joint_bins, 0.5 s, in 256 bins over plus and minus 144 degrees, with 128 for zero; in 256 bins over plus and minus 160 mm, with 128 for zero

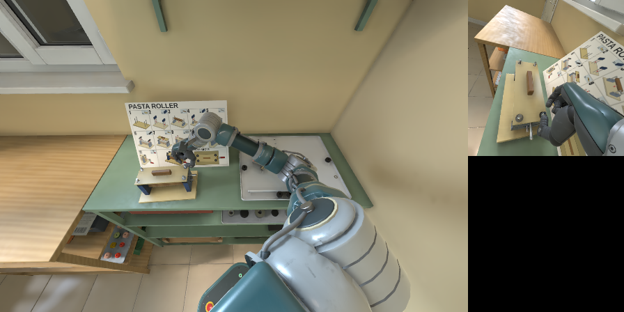R joints 31 43 -27 110 59 -75 16, 525 -132 116, -12 21 -97, 91 42 -2, 9, tips 17 30 107, 18 64 108, 7 43 74, -10 41 65, -21 39 60. Torso joints 722. Base. Head -39 50. Camera 113 -52 619, 50 -40 -77, -63 -78 0

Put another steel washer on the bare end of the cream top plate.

124 138 139 131 145 126 123 27 128 128 128 128 128 128 128 128 128 128 128 128 128 128 128 128 128 128 128 128 128
